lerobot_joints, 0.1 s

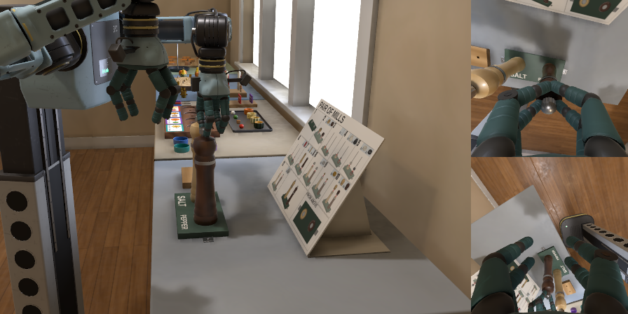R joints 117 95 -90 130 -74 112 51, 314 -361 342, 0 0 -100, -98 21 0, 48, tips 18 -32 131, 19 32 131, -19 32 131, -19 -32 131. L joints 92 -2 -87 83 -88 93 21, 395 -105 246, 0 0 -100, 43 -90 0, 0, tips 19 7 126, 19 -4 124, -19 -17 131, -19 15 131. Torso joints 753. Base. Camera 572 -1211 542, -10 95 -31, 99 11 1
{"right_j1.pos": 116.6, "right_j2.pos": 94.8, "right_j3.pos": -89.6, "right_j4.pos": 130.1, "right_j5.pos": -73.6, "right_j6.pos": 111.6, "right_j7.pos": 50.7, "right_grip.pos": 43, "right_thumb_x.pos": 18.3, "right_thumb_y.pos": -31.8, "right_thumb_z.pos": 131.0, "right_index_x.pos": 18.6, "right_index_y.pos": 32.5, "right_index_z.pos": 131.4, "right_middle_x.pos": -18.6, "right_middle_y.pos": 32.3, "right_middle_z.pos": 131.4, "right_ring_x.pos": -18.6, "right_ring_y.pos": -32.3, "right_ring_z.pos": 131.3, "left_j1.pos": 92.0, "left_j2.pos": -2.2, "left_j3.pos": -87.3, "left_j4.pos": 83.4, "left_j5.pos": -88.2, "left_j6.pos": 92.9, "left_j7.pos": 21.1, "left_grip.pos": 0, "left_thumb_x.pos": 18.6, "left_thumb_y.pos": 6.6, "left_thumb_z.pos": 126.0, "left_index_x.pos": 18.6, "left_index_y.pos": -3.5, "left_index_z.pos": 124.1, "left_middle_x.pos": -18.6, "left_middle_y.pos": -17.3, "left_middle_z.pos": 130.9, "left_ring_x.pos": -18.6, "left_ring_y.pos": 15.3, "left_ring_z.pos": 130.8, "t1.pos": 752.8, "forward.pos": 0.0, "left.pos": 0.0, "turn_left.pos": 0.0}

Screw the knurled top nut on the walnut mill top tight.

{"right_j1.pos": 116.6, "right_j2.pos": 94.8, "right_j3.pos": -89.6, "right_j4.pos": 130.1, "right_j5.pos": -73.6, "right_j6.pos": 111.6, "right_j7.pos": 50.8, "right_grip.pos": 43, "right_thumb_x.pos": 18.2, "right_thumb_y.pos": -31.8, "right_thumb_z.pos": 131.1, "right_index_x.pos": 18.6, "right_index_y.pos": 32.4, "right_index_z.pos": 131.4, "right_middle_x.pos": -18.6, "right_middle_y.pos": 32.2, "right_middle_z.pos": 131.5, "right_ring_x.pos": -18.6, "right_ring_y.pos": -32.2, "right_ring_z.pos": 131.3, "left_j1.pos": 92.0, "left_j2.pos": -2.2, "left_j3.pos": -87.2, "left_j4.pos": 83.5, "left_j5.pos": -88.4, "left_j6.pos": 92.5, "left_j7.pos": 14.2, "left_grip.pos": 0, "left_thumb_x.pos": 18.6, "left_thumb_y.pos": 10.8, "left_thumb_z.pos": 128.0, "left_index_x.pos": 18.6, "left_index_y.pos": -7.5, "left_index_z.pos": 126.1, "left_middle_x.pos": -18.6, "left_middle_y.pos": -4.4, "left_middle_z.pos": 125.4, "left_ring_x.pos": -18.6, "left_ring_y.pos": 1.8, "left_ring_z.pos": 125.3, "t1.pos": 752.9, "forward.pos": 0.0, "left.pos": -0.1, "turn_left.pos": 0.0}
